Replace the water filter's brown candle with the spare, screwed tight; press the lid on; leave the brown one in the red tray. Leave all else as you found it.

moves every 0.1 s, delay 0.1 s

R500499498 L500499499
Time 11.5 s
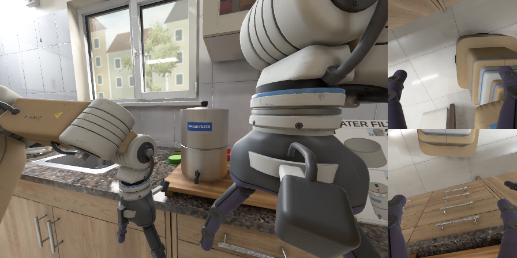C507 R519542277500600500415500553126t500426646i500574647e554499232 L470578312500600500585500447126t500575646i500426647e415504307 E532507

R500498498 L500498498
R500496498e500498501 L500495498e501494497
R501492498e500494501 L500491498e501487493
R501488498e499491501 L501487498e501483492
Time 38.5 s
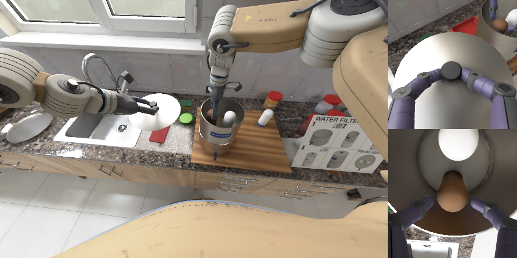C555 R521605347500600500473500404053t500465646i500534646e559520310 L462585335547567557577500436020t500517645i500481645e380546276 E493554

R502509498500555500500t500504500i500495500e496510502
R501505498500532500500t500505500i500495500e497508501
R502502498500507500500t500504499i500494499
R502500498500478500500t500515496i500477493
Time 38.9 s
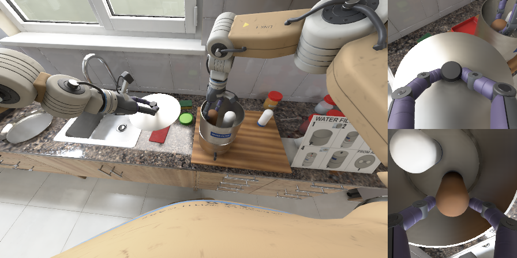C555 R521608347500600500430500429045t500469646i500531646e558522310 L462585335547567557577500436020t500517645i500481645e380546276 E493554

R502500498500455500500t500525491i500463485
R502500498500443500500t500527490i500460483
R502500498500442500500t500526491i500462484
R502500498500442500500t500524492i500464486 Lt500472486i500541475
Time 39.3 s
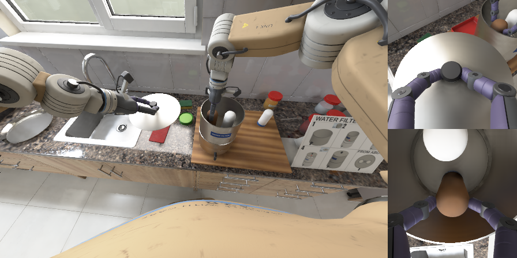C555 R521608347500600500495500400041t500471645i500529646e558518309 L462585335547567557577500436020t500517645i500481645e380546277 E493554

R502500499500440500500t500522493i500466487
R502500499500441500500i500468488e496499499
R502500499500440500500t500521494i500469489e498504501
R502500499500440500500t500520494e499504501
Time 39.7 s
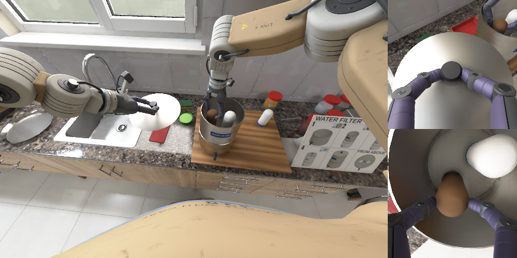C555 R521608347500600500573500431041t500471645i500529646e557516309 L462585335547567557577500436020t500517645i500481645e380546277 E493554

R502500499500440500500i500470490e498502500
R502500499500441500500t500519495e498503500
R501500499500442500500i500471490e498503500
R501500499500440500500
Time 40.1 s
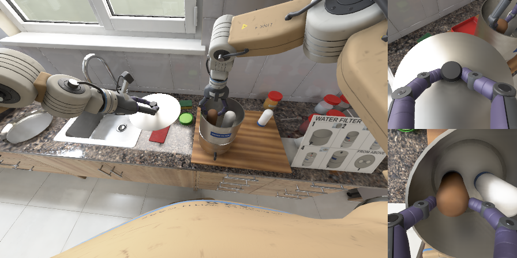C555 R521608347500600500599500511042t500471645i500529646e557516309 L462585335547567557577500436020t500517645i500481645e380546277 E493554

R501500499500441500500t500518495e495497498
R501500499500441500500i500472491
R501500499500445500500
R501500499500464500500t500517495i500473491
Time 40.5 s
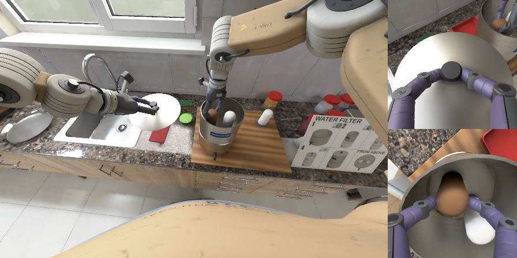C555 R521607347501600500558500581042t500471645i500529646e555513308 L462585335547567557577500436020t500517645i500481645e380546277 E493554

R501500499500486501500
hold
hold
R501499499500500500500
